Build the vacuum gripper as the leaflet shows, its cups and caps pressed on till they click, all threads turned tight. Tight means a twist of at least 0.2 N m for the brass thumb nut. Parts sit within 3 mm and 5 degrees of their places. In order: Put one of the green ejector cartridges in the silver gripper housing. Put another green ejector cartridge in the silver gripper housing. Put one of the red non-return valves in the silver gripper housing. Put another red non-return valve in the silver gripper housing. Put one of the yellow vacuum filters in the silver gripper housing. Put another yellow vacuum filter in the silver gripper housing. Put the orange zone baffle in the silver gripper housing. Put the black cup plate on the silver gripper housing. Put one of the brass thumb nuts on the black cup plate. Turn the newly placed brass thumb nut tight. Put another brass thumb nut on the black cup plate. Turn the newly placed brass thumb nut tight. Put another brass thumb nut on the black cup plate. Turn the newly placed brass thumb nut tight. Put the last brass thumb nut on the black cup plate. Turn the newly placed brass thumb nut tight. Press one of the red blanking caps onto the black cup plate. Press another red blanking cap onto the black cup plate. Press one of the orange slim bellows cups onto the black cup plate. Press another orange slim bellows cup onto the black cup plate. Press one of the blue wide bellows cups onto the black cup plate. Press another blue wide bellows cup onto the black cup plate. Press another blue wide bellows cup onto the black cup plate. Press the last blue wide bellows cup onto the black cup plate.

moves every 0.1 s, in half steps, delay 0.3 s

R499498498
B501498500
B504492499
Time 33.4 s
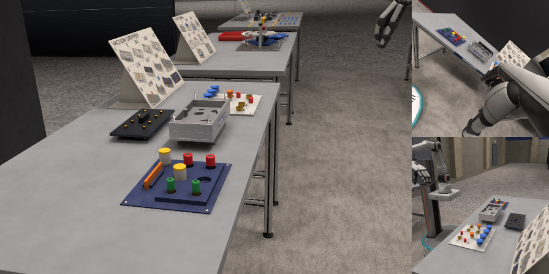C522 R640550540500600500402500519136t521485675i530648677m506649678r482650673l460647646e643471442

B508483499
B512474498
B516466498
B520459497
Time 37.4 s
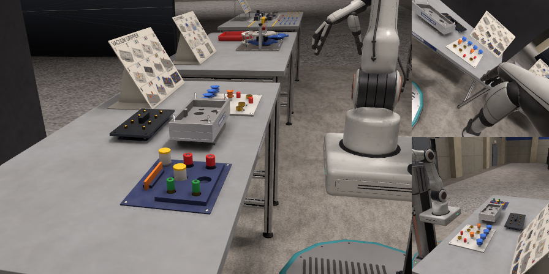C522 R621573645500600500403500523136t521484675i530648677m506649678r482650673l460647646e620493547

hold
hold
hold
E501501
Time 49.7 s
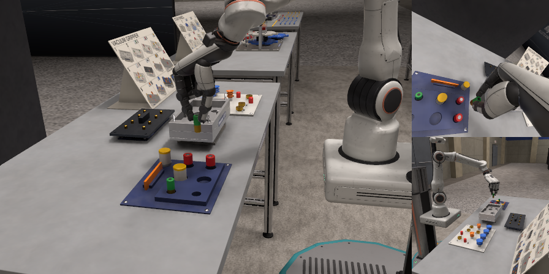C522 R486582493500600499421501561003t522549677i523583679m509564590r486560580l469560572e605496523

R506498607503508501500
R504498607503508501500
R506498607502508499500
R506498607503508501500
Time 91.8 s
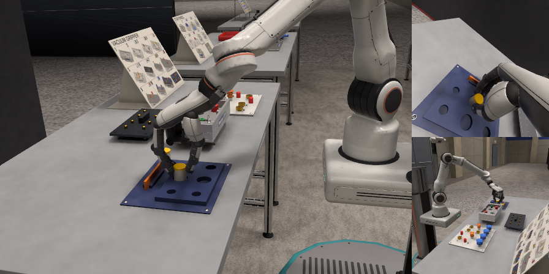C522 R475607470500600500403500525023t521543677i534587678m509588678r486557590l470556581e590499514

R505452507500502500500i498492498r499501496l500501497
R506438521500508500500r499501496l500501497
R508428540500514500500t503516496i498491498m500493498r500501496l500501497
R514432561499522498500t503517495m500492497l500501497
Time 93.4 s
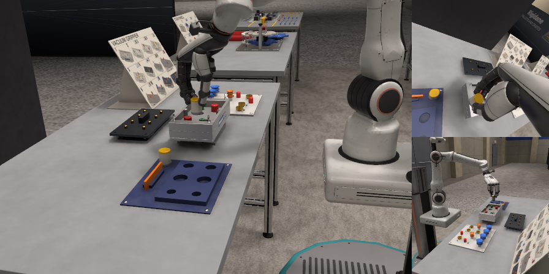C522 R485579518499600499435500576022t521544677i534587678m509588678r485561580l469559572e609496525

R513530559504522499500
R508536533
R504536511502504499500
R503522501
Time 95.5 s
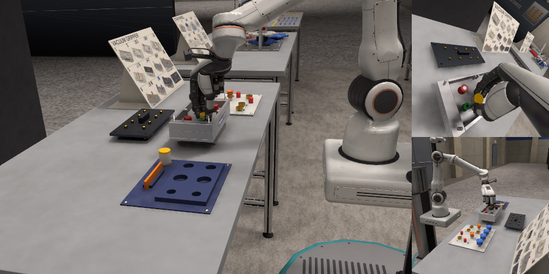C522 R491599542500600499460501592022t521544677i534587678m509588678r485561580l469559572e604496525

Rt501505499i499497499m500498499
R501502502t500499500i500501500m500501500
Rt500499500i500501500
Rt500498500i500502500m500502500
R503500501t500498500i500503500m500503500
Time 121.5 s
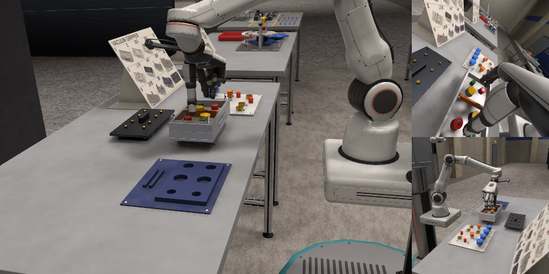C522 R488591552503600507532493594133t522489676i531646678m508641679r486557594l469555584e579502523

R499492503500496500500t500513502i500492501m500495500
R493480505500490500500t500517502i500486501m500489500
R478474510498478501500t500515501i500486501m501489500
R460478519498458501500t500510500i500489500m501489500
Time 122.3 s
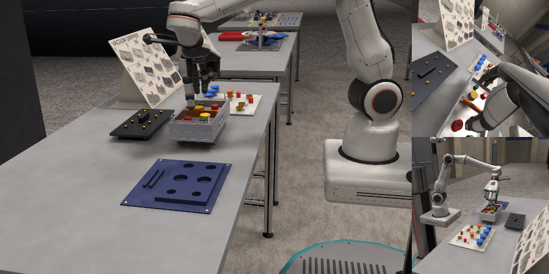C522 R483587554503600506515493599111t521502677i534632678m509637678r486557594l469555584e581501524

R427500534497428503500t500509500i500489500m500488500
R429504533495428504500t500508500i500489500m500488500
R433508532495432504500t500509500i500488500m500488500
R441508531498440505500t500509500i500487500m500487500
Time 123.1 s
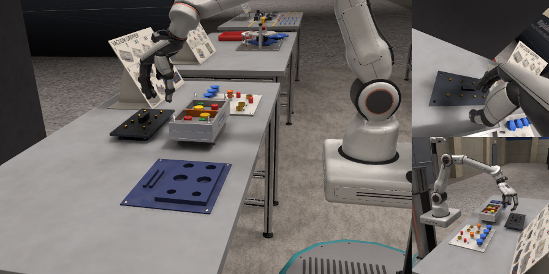C522 R452589566502600501422501563057t521526677i534603678m509606678r486557594l469555584e580502532

R470538516497470503500t500501500i500498500m500497500
R486540509500484504500t500502499m500499499
R497524503t500507499i500498499m500498499r500500498l501501499
Rt500501500i500500499m500499500r500501500l501500500
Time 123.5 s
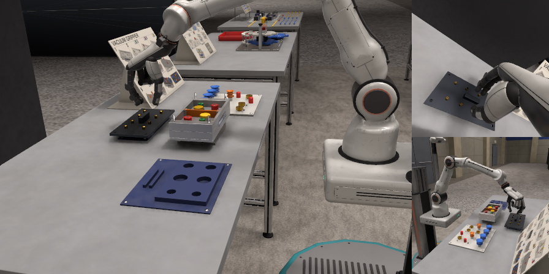C522 R443594570501600501406501535040t521536677i534596678m509597678r486557594l469555584e571507538

R502498499t500500501i500501500r500500501
Rt500498501m500501501r500500501l500500501
hold
hold
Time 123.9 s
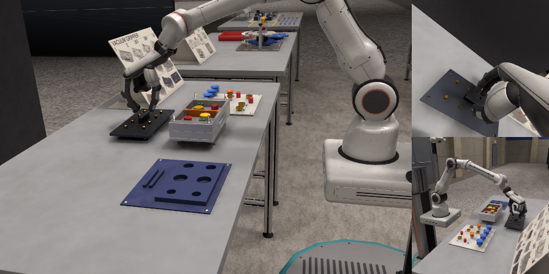C522 R439600572500600501403500524033t521539676i534593677m509595677r486557593l470556584e568508540

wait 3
R499508498
R497516497
R499524496
R500522500498500501500
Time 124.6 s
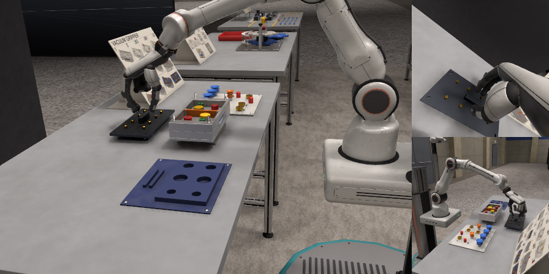C522 R439600572500600500403500525036t521537677i534595678m509595678r486557594l470555585e568508540

R503520501
R503514501
R502506499
hold
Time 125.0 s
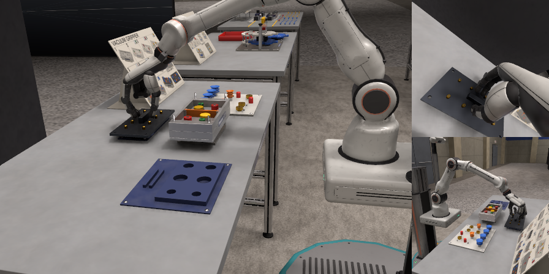C522 R439605572500600500403500525037t521537677i534595678m509595678r486557594l470555585e567509540

hold
Rt500506500i500495500m500495500
hold
Rt500506500i500495500m500494500
Rt500505500i500495500m500494500
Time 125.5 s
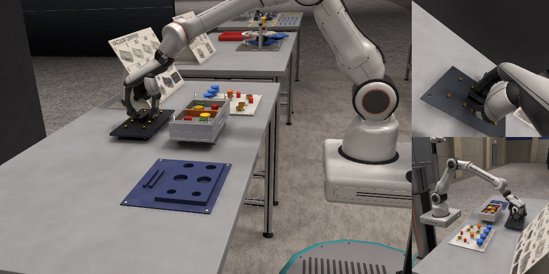C522 R439607572500600499403500525036t521537677i534595678m509595678r486557594l470555585e566510540

Rt500505500i500495500m500495500
Rt500505500i500495500m500494500
Rt500505500i500494500m500494500
Rt500505500i500494500m500494500
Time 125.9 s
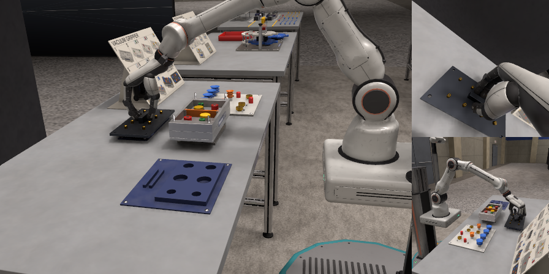C522 R439607572500600500403500525023t522544677i534589678m509589678r486557594l470555585e566510540

Rt500501500i500494500m500499500
Rt500508498i499497499m500496498r500500499l500500499
Rt501519493i498492496m499491495r500500496l500501497
Rt503530488i497487494m499486493l501501496
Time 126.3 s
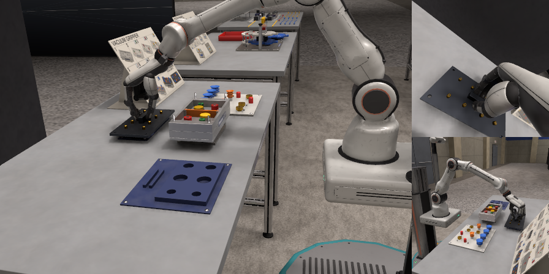C522 R439607572500600500403500525013t522549678i534583679m509583679r486557594l470555585e566510540

R502492499t503531487i497485494m499485492r500500496l501501496
R502476499t503531488m499484493r500500496l501501496
R504454499r500500496
R507428497r500501496l501501497
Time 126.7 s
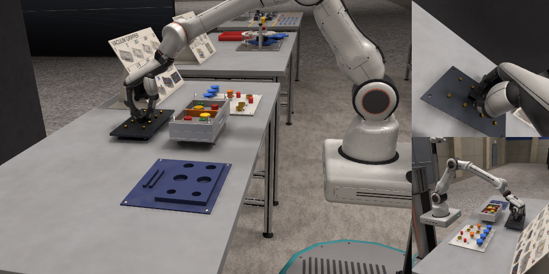C522 R439607572500600500403500525010t521551677i534582678m509582678r486557591l470556582e566510540

R521410492r500501496l500501497
R537406486
R556416477r499501496l500501497
R570432470
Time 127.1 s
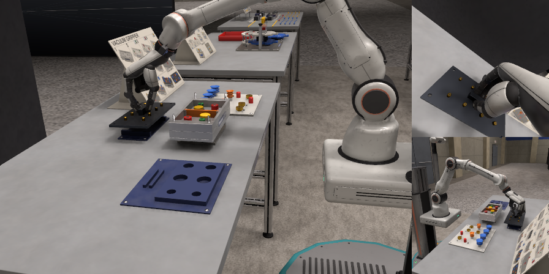C522 R440598571500600500403500525010t522551676i533582678m509582678r486558586l470558577e569508539

R581448465r499501497l500501497
R589462463
R590476462r500502498
R592484461
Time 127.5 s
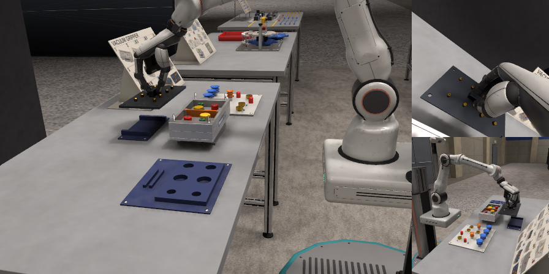C522 R452582566499600500403499525010t522551676i533582678m509582678r486558581l469559574e582501535

R590492460
R582498463
R567504473
R545510483
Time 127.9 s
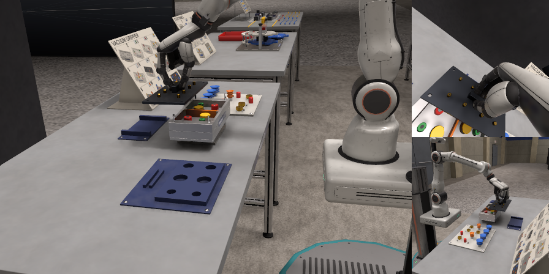C522 R469579559498600500403498525010t522551676i533582678m509582678r486560580l469559572e602496529

R522510492
R507504497
hold
hold
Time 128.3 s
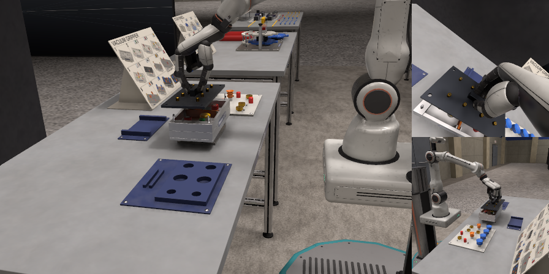C522 R484581553499600500403499525010t522551676i533582678m509582678r486560579l469559572e616496525

hold
hold
R503492501
hold
hold
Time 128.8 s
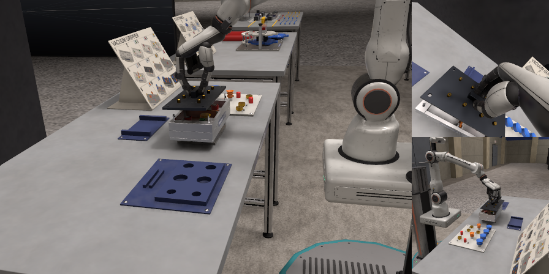C522 R484582552500600500403500525010t522551676i533582678m509582678r486560579l469559572e616496525

hold
R508496499
R514498497503498501500
R517506494503498503500
R519514493503498503500
R513516495
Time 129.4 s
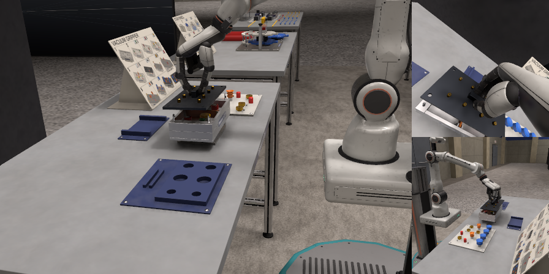C522 R484581553500600500403500525010t522551676i533582678m509582678r486560579l469559572e617496525

R506516498
R500516500
R501516502
R503514501
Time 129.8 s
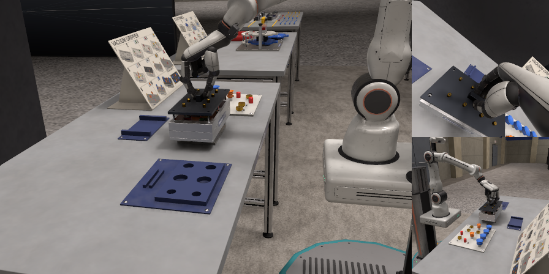C522 R488585551498600502403497523010t521551676i533582678m509582678r486560579l469559572e620496524

R503514501
R502506499
hold
hold
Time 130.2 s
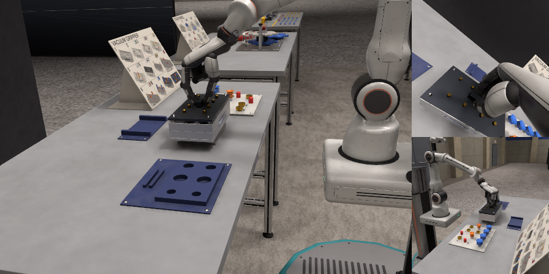C522 R488590552498600502403498523010t522551676i533582678m509582678r486560579l469559572e618496524

R502502499t501515495i499493497m499492496
Rt500499500i500499500m500499500
Ri500501500m500501500
Rt500499500i500502500m500502500
Rt500499500i500502500m500502500
Rt500498500i500503500m500502500
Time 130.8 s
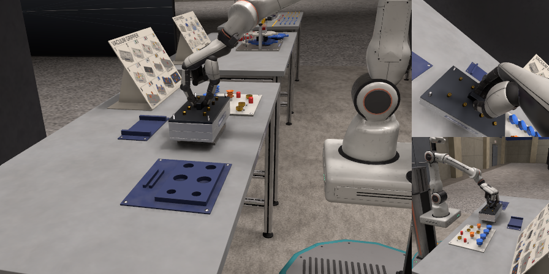C522 R488591551498600502403497523012t521549677i534583678m509583679r486560579l469559572e618496524

Rt500492500i500507500m500509499r500500504l501498504
Rt500490500m500507499r500498505l500498504
Rt500490500i500504500r500498510l501497508
Rt500493500l500499505
R501490502m500499500l500500505
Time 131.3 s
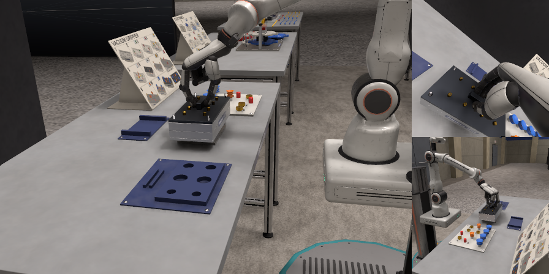C522 R488591551498600502403498523022t521546676i534589678m509589678r486560582l469558574e618496524

R501474502t500497501r500500503l500500502
R503460503500498500500t500500501i500501500m500501500r500500503l501500502
R507456508500496500500t500502500l501500502
R515464522500490500500t500503500r500499502l501500502
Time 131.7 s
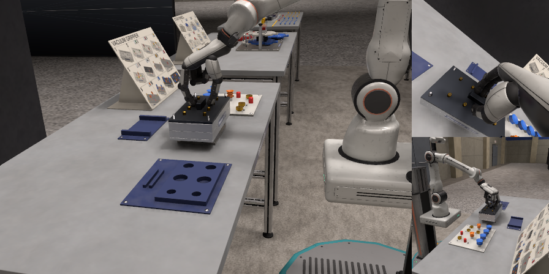C522 R488591551498600502403498523032t521538676i534591678m509592678r486558590l469556581e618496524

R529478543499482498500l500499502
R538488556499474498500
R540492562497472499500
R542496566497470499500
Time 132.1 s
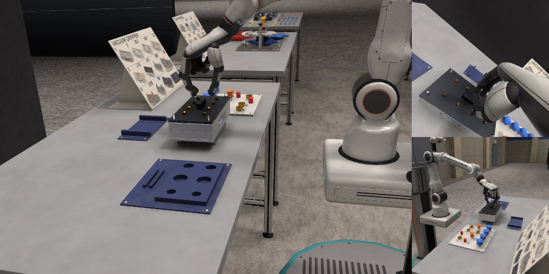C522 R489582554498600502402498520032t521539677i534592678m509593678r486558593l470556583e621496523

R546502571499468498500l501500500
R550506575499466498500
R553510580499464498500
R553514580499464498500
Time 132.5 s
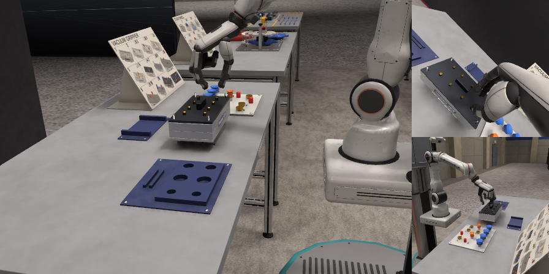C522 R499580568498600501400498496031t521540677i534592678m509593678r486557593l469555584e620496522

R553520578500464496500
R552528577500466496500
R550544577500466494500
R549558574498466494500
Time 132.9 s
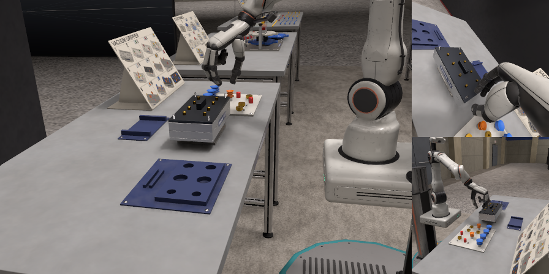C522 R509583585497600500405497469031t521540677i534592678m509593678r486557593l470555584e612496526

R538574556499474496500
R527584537500484496500
R514574516502492495500
R506552504
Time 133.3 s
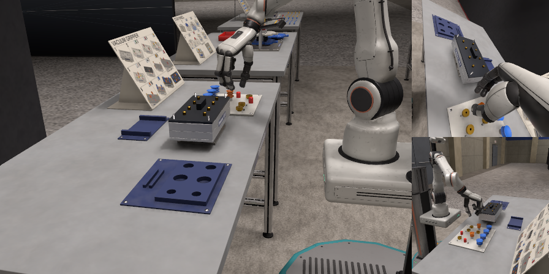C522 R519592601498600500416498446031t521540677i534592678m509593678r486557593l470555584e602497540

R502526499
hold
R501500497500500500500
hold
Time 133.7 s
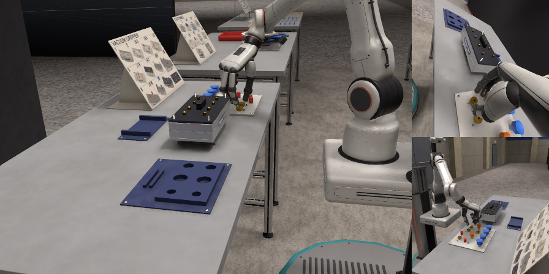C522 R522606605500600500418500442031t521540677i534592678m509593678r486557593l470555584e597500549

R502500499
R501510497
R499524498
R499528498
R499522498
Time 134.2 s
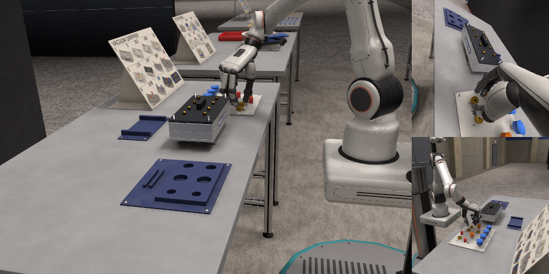C522 R522607605500600500418500442031t521540677i534592678m509593678r486557593l470555584e597500550

hold
R500502500
Rt500505500i500495500m500495500
R502502499
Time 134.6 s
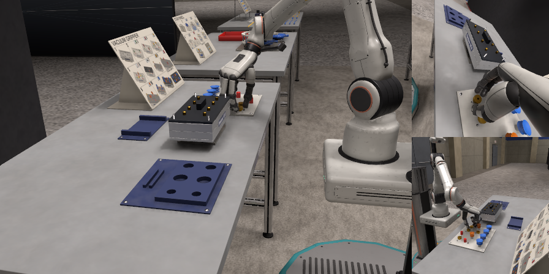C522 R522612605500600500418500442031t521540677i534592678m509593678r486557593l470555584e596501551

Rt500506500i500495500m500495500
Rt500506500i500495500m500495500
Rt500506500i500495500m500495500
R499502498t500507500i500495500m500499500
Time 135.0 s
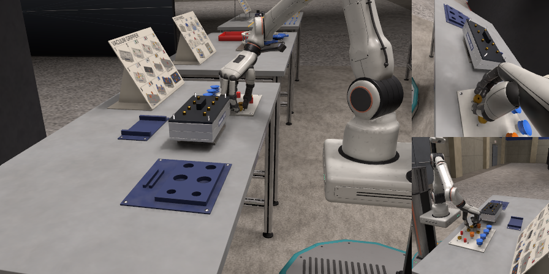C522 R522612605500600500418500442024t521543677i534588678m509588678r486557593l470555584e596501551

Rt500505498i500499499m500499499
Rt501510497i499497499m499497498r500500498l500500498
Rt501514496i499495498m499493498r500500496l501500496
Rt502514496i499493498m499493497r500500496
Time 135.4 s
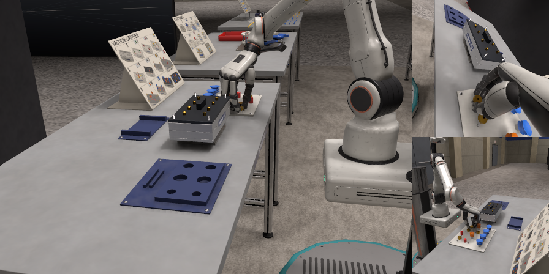C522 R522612605500600500418500442019t521544678i534584679m509586679r486557593l470555584e596501551

R502496499r500500496l501501496
R502482499r500500496l501501496
R499458498i498493498r500500496
R499436496r500501496l500501497
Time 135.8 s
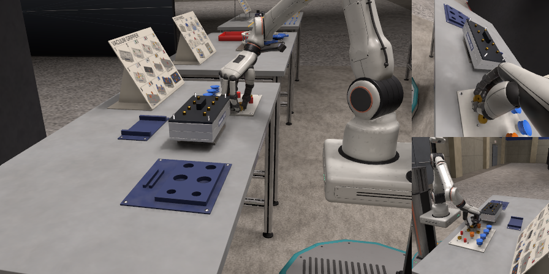C522 R522612605500600500418500442016t521547677i534584678m508585678r486557590l470556581e596501551

R494424485500498500500r500501496l500501497
R487418464500494500500
R478422442500492500500i498492497r499501497l500501497
R471438423499492498500
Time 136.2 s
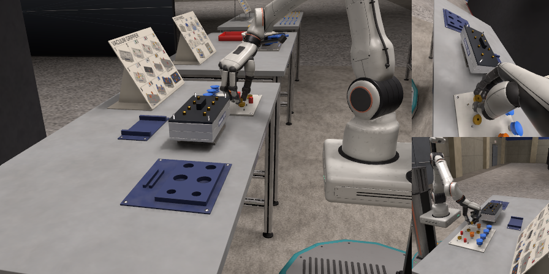C522 R521603604500600500419500442016t521547677i534585678m508585677r487557585l470557576e597500548

R465456413499490498500r499502498
R462466405498488501500t501513497m501495499r500502498l500501499
R464472403498488501500
R464480404498488501500r500502499
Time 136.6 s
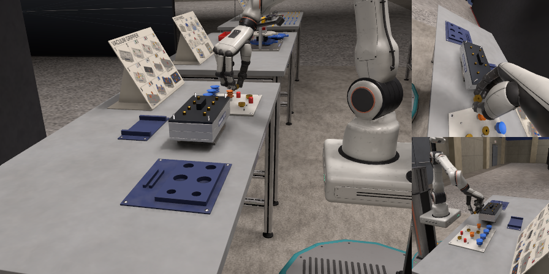C522 R516588591500600501422501437016t521547677i534584678m508584677r486558581l470558573e602497539

R462486403498488501500
R461488401496488501500
R461490401496488501500
R461492401497488503500
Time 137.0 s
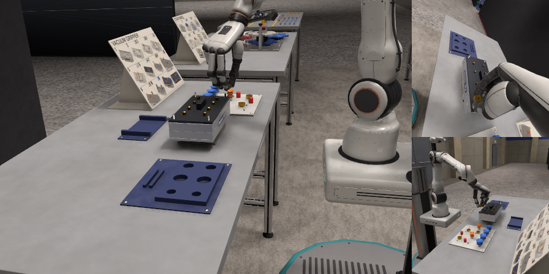C522 R508583570501600501428501430016t520547677i534584678m509585678r486560580l469559572e605496532

R462496403499488503500
R462498403499488503500
R462500405497488503500
R466504410497488503500
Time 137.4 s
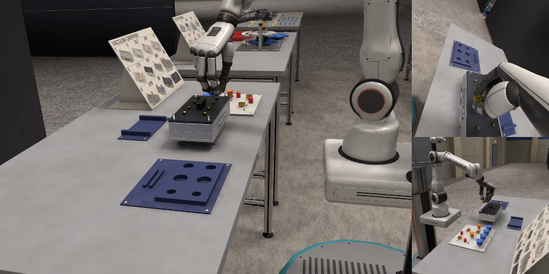C522 R500581548501600501435501424016t520547677i534584678m509585678r486561580l469559572e607496529

R472508425496490501500
R482514451
R491514476497498503500t503513496m499494497r499501499
R497508493
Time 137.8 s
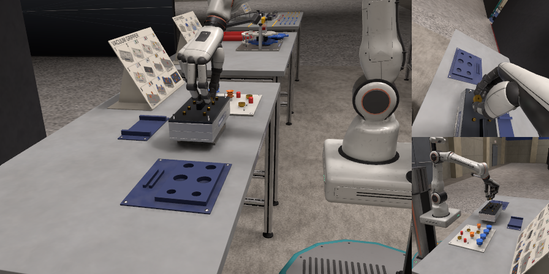C522 R493581528501600501442502418016t520547677i534584678m509585678r486561580l469559572e605496528

hold
R501498502
hold
hold
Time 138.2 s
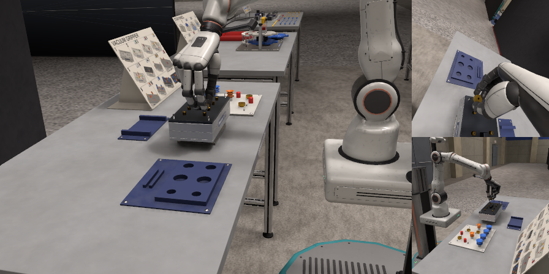C522 R491584523500600501444501417016t521547677i534584678m508585678r485561579l469559572e603496528

R507502495498500501500
R512504491496500501500
R514508491
R512512493498500501500
R509512495
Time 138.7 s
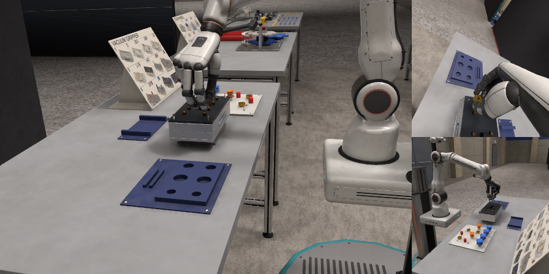C522 R491584522500600499443499418016t521547677i534584678m508584678r485561579l469559572e603496528

R504510499
R502510499
R500510500
R500508500
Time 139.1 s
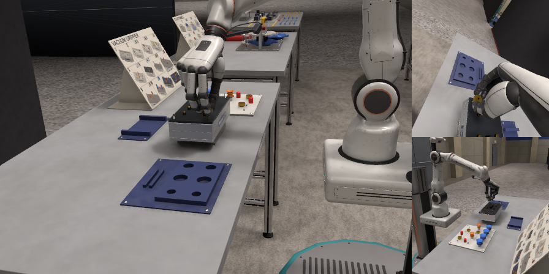C522 R493586520499600498443498418016t521547677i534584678m508584678r485561579l469559572e605496528

R503510501
R503510501
R500508500
R500504500
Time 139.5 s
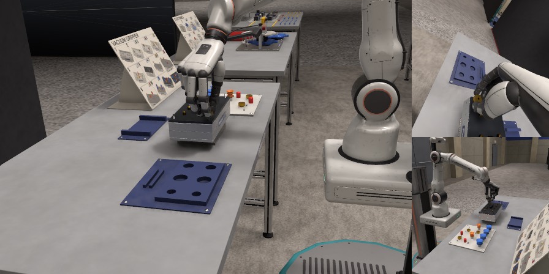C522 R493589520499600498444498418016t521547677i533584678m508584678r485561579l469559572e604496528

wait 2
Rt501507498i499496499m500498499
Rt500499500i500499500m500499500
Ri500501500m500501500
Rt500499500i500502500m500502500
Rt500499500i500503500m500503500
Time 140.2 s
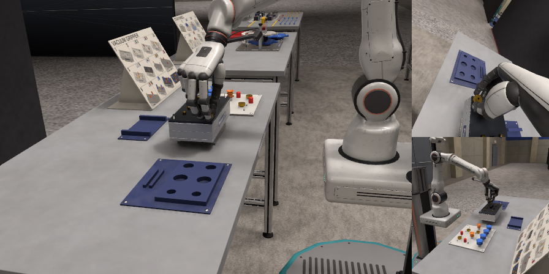C522 R493590520499600498443498418017t521545677i534584678m508584677r485561579l469559572e604496528

Rt500498500i500503500m500504500
Rt500495500i500506500m500506500r500497504l501498503
Rt500496500r501496505l501496505
Rt501498500r500497509l501497508
Rm501501501r500499505l500499504
